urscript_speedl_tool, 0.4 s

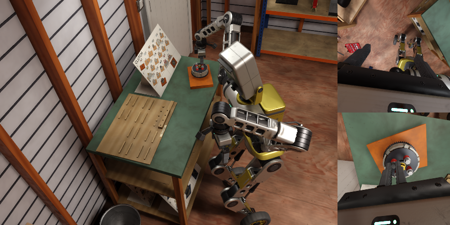R 78 1397 1659, 0 100 0, -2 0 -100, 11. L 94 1060 737, 0 100 0, -24 0 97, 110. Base. Camera 1527, -7 75 66, 100 10 0

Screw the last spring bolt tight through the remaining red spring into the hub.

speedl(in_tool([0.000, 0.000, 0.000, -0.01, 0.01, 0.00]), a=5) # right
rq_move(198) # right
speedl(in_tool([0.000, 0.000, 0.000, 0.00, 0.00, 0.00]), a=5) # left
rq_move(0) # left
set_base([0.000, 0.000, 0.000])
